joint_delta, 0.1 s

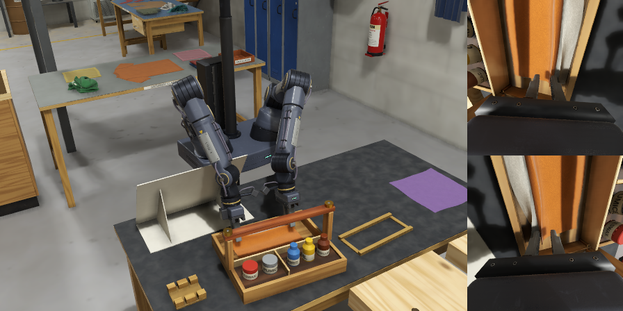R joints 13 43 -2 105 -60 18 -42, 507 -302 57, 28 -5 -96, 94 -17 28, 22. L joints -31 70 -1 77 -41 34 -37, 544 -96 56, 28 -5 -96, -94 17 -28, 22. Torso joints 591. Base. Camera 1596 -916 1060, -76 43 -48, 51 86 -4

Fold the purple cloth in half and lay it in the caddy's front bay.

R516479532505528536468509 L504482514506511526486508 B500500500
